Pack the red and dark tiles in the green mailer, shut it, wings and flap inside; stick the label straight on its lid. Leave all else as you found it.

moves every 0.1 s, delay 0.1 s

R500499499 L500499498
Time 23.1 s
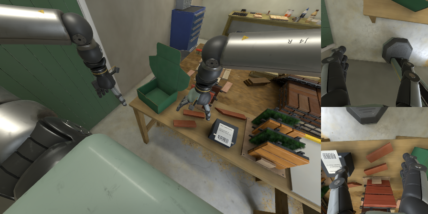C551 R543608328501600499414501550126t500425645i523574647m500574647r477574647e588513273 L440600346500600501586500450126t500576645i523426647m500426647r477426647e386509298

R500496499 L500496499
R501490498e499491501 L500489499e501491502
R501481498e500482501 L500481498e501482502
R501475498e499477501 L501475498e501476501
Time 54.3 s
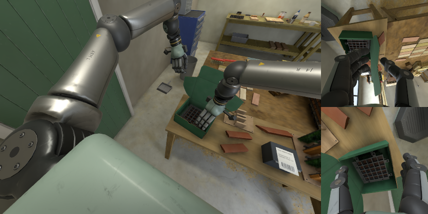C551 R570627331505600504420507440126t500425645i523574647m500574647r477574647e602524270 L537589397539591489560484578027t500523645i523479647m500479647r477479647e464529345

hold
R510486500502499500500t500503500i500497500m500497500r500497500 L501501498
R519472501503497500500t500506500i500494500m500494500r500493500 L503503499500499500500
R523466500503496501500t500509500i500491500m500491500r500491500 L505505499e507500498
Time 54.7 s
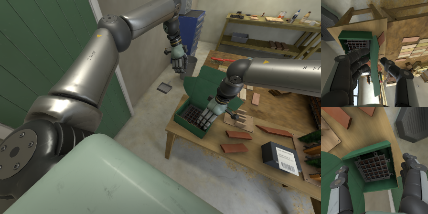C551 R573623331505600506421508439126t500426646i523572647m500572647r477572647e603522268 L538590397539591489560484579027t500523645i523479647m500479647r477479647e465529345

R524467499504496501500t500510500i500490500m500490500r500490500 L505505498
R524467499504496501500t500509500i500489500m500490500r500490500 L504504499500499500500
R523467499504495501500t500507499i500489499m500490499r500489499 L505505499
R524469501505494501500t500506499i500489499m500489499r500489499 L504506500501499500500e506503500
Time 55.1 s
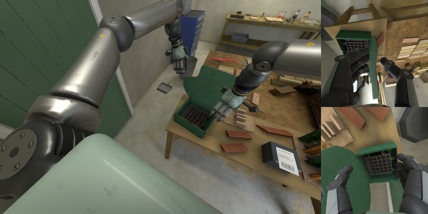C551 R584607332503599512425510434102t500438646i523558647m500558647r477558647e610513257 L540593398539591489559484580027t500523645i523479647m500479647r477479647e467530345

R526472503506494501500t500506499i500489500m500489500r500489500 L504505500501499500500e505499499
R528476508505495501500t500507499i500490500m500489500r500489500 L504505500
R529481512504495501500t500508499i500489500m500489500r500489500 L504505499500499500500
R529486516504496500500t500509500i500489500m500489500r500488500 L504505500
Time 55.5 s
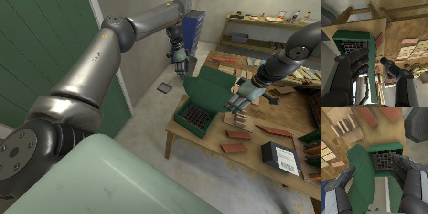C551 R595597336500598520431514429082t500446645i523545646m500545646r477545646e614510251 L542595399539592490558484580027t500523645i523479647m500479647r477479647e468530345

R527492518504497500500t500509500i500488500m500488500r500488500 L504505500500499499500e507501499
R524499518503497500500t500510500i500488500m500488500r500488500 L504505499500499499500
R520503516503497500500t500510500i500488500m500488500r500488500 L502504500
R511502509t500510500i500488500m500488500r500488500 L501502499500499500500
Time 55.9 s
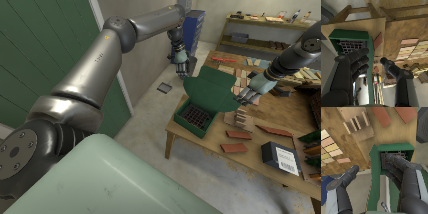C551 R605596343498597524434517427061t500454645i523533646m500533647r477532646e614512251 L543597399540591490556484581027t500523645i523479647m500479647r477479647e468530345

Rt500510500i500494500m500494500r500495500
R500499498t500511500i500495500m500495500r500495500
Rt500512500i500497500m500496500r500497500
Rt500512500i500497500m500497500
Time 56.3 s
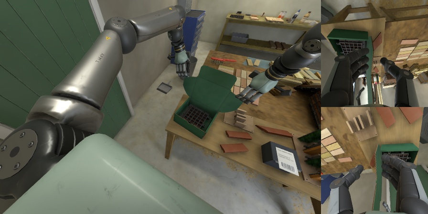C551 R607597345498597525435517426039t500467645i523523646m500523647r477523646e614513252 L544598399540591491556484581027t500523645i523479647m500479647r477479647e469531345

Rt500502500 L500500498
R499500500t500508498i500494499m500494499r500494499e496499504 L499500499
R498500500t500502500i500499500m500499500r500499500
Rt500501500
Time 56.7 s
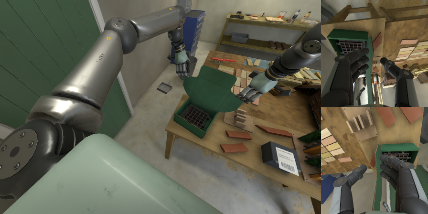C551 R607597345498597525434517426029t500473644i523520646m500520646r477520646e614513252 L544598400540591491556484581027t500523645i523479647m500479647r477479647e469531345

Rt500507498i500498499m500498499r500498499
Rt500501500i500502500m500502500r500502500
Ri500501500m500501500r500501500
R498508499t500502500i500499500m500498500r500499500 L502508495t500497500i500503500m500503500r500503500
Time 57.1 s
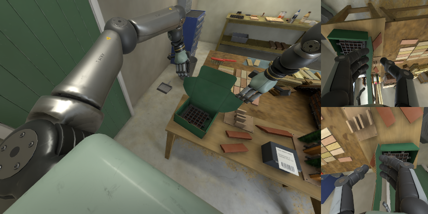C551 R607597345498597525434517426025t500477644i523520646m500520646r477520646e613512252 L544598400540591491556484581027t500523645i523479647m500479647r477479647e469531345

R496524500t500501501i500498501m500498501r500498501 L507523490t500495500i500505500m500505500r500505500
R495530500500501500500t500503501i500497501m500496501r500497501 L508528489
R496523501t500503501i500496501m500496501r500496501 L506522492t500495500i500505500m500505500r500505500
R498511500500500500500t500504500i500495500m500495500r500495500 L503510495t500495500i500505500m500505500r500505500
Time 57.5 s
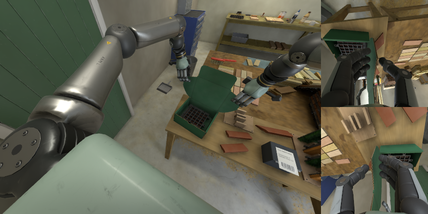C551 R605607346498597524434517427021t500478645i523518647m500517647r477518647e614517254 L547608396540591491556484581018t500519645i523483647m500483647r477483647e467536346

R498503498t500505500i500494500m500494500r500494500 L501503496501501500500t500495500i500505500m500505500r500505500
R499499498t500505500i500494500m500494500r500494500 Lt500495500i500505500m500505500r500505500
Rt500505500i500494500m500494500r500494500 L499499498500500500500t500495500i500505500m500505500r500505500
R499499498500504501500t500505500i500494500m500494500r500494500 L498499497499496501500t500495500i500505500m500505500r500505500
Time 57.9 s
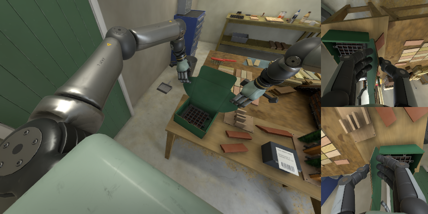C551 R605608346498597524434517427009t500484645i523511647m500510647r477511647e615518255 L547609396540591491557483581006t500513645i523489647m500489647r477489647e467537347

R496500496498512502500t500505500i500494500m500494500r500494500 L496500494498489502500t500495500i500505500m500505500r500505500
R494499494498517502500t500505500i500495500r500495500 L495499491498484501500t500495500i500505500m500505500r500505500
R492499494498518502500t500502499i500498499m500498499r500498499 L495499489497483501500t500497499i500501499m500501499r500502499
R492499494498518503500t500507497i500497498m500497498r500496498 L496500489497483501500t500492496i500502498m500503498r500505497
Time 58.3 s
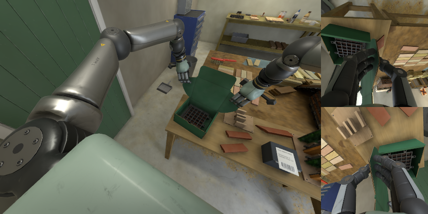C551 R603608344501598522419514442002t500486646i523505647m500505647r477508648e615519256 L546609394539592496539487591001t500511646i523494647m500493647r477491648e460538348

R492500495498518504500t500512494i500495497m500494497r500493496 L498500489497483501500t500487493i500504497m500505497r500508496
R492500496498518504500t500514493i500495497m500494497r500492496 L499499489497483501500t500487493r500509496
R492499497499518503500t500514494i500495498m500494497r500491496e495501506 L499499489497483501500t500487494i500504499m500506498r500510496
R491499497499518503500i500497499 L500499488496482501500
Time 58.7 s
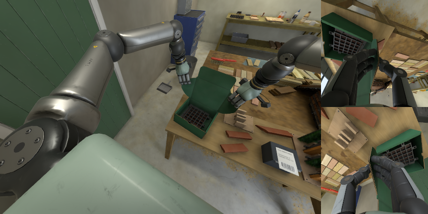C551 R601608342501598519408508463000t500488644i523502644m500504646r477507647e614520257 L544609391538592501518491598000t500510644i523496645m500493646r477491647e455540348

R490498497499518504500 L501499488496482500500
R490499498500518504500 L501499488497483500500
R490499498501519503500 L502499487498483499500
R490499498501518503500 L502499487498483498500
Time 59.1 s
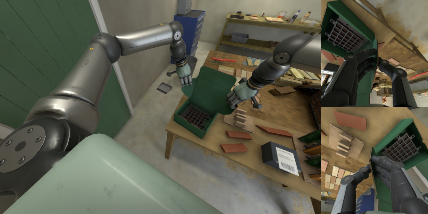C551 R597608342502598518401504489000t500488644i523502645m500504646r477506646e614521258 L544609387537593507492496600000t500510645i523496645m500494646r477492646e452541348

R489500498502518503500 L502500487498483498500
R489500498502519503500 L502500487498483498500
R489500498503519503500 L503500486498482497500
R489501498504518503500 L503501486498483496500
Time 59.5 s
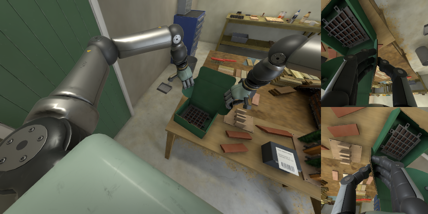C551 R593609341503598519401500517000t500488644i523502645m500504646r477506646e614523258 L544609382537592514466499594000t500510645i523496645m500494646r477492646e448544349

R488501497505517502500 L503502486499483495500t500487494i500505498m500505498r500507497
R488502497506517501500e502503499 L502502486500484494500
R487503496507517501500e502503499 L502503485501485492500
R486505495509516501500e504505498 L501505484502485491500
